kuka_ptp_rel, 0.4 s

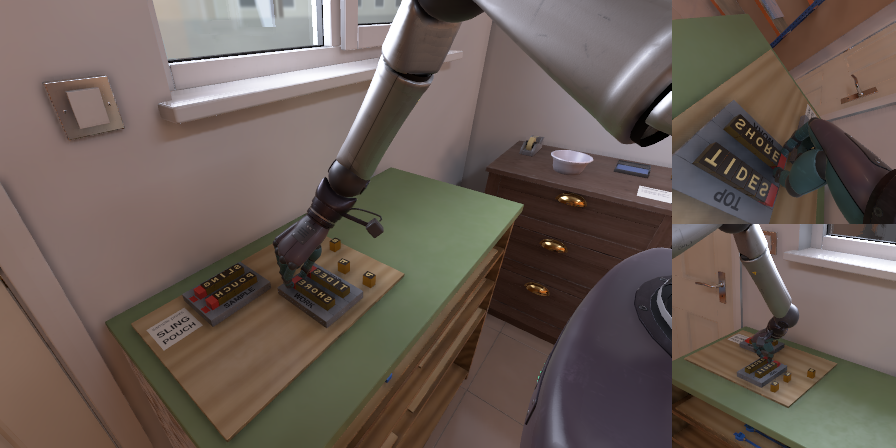R joints 16 69 5 79 55 44 -158, 593 9 901, 28 2 -96, -7 100 0, 7, tips 14 31 123, 16 61 124, 7 45 62, -10 43 56, -22 42 50. Torso joints 861. Base. Camera 140 307 1361, 63 -57 -52, -68 -73 -2

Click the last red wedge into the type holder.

PTP_REL {A1 -0.43, A2 -1.81, A3 -0.72, A4 1.10, A5 0.38, A6 0.76, A7 0.37}
GRIP(0.0)
